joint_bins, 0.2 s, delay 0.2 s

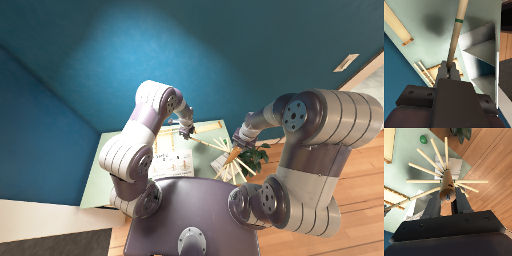R joints 4 -4 33 120 -1 30 -152, 325 -212 330, 0 -1 -100, -52 -85 1, 37. L joints -18 24 35 92 0 30 -90, 419 69 246, -1 0 -100, -95 32 1, 11. Torso joints 808. Base. Camera 14 5 933, 57 4 -82, 8 -100 0

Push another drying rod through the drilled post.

128 128 128 128 128 128 128 73 127 128 128 128 128 128 129 0 128 128 128 128
